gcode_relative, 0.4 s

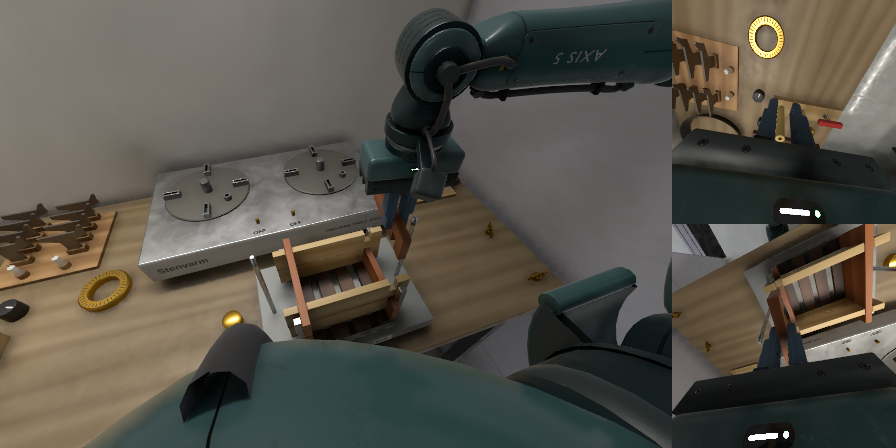R 329 -189 1036, 1 0 -100, 15 99 0, 11. L 450 431 1038, 0 0 -100, -100 1 0, 18. Base. Head -18 48. Camera 104 -24 1317, 64 -21 -74, -31 -95 0

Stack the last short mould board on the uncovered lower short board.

T1 G91 G1 X-21.9 Y8.3 Z-49.2 A-0.2 B-0.1 C7.5 S0.2
